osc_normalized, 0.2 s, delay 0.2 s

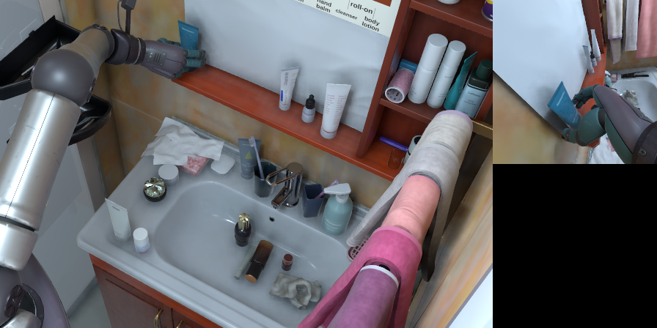R 680 436 474, 74 36 -57, 43 -90 0, 51, tips 15 14 124, 24 79 125, 7 80 126, -10 40 66, -21 39 60. Camera 113 -543 1542, 37 47 -80, 82 -57 4

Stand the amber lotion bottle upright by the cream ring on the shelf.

[-0.072, -0.037, 0.053, 0.000, 0.000, 0.000, -0.16, 0.000, -0.010, 0.000, 0.000, 0.010, 0.000, -0.006, 0.008, 0.000, 0.000, 0.000, 0.000, 0.000, 0.000, 0.000]
